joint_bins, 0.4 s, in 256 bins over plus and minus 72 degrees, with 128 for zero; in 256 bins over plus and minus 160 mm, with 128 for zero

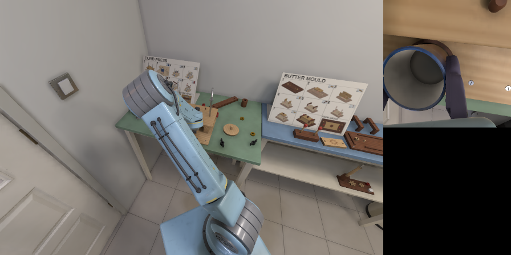R joints -29 46 -48 125 -55 -26 -84, 556 -88 52, 46 -21 -86, -41 -91 0, 60. Torso joints 538. Base. Head -23 46. Camera 14 153 677, 64 -27 -72, -39 -92 0

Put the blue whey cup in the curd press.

128 128 128 128 128 128 128 255 128 128 128 128 128 128
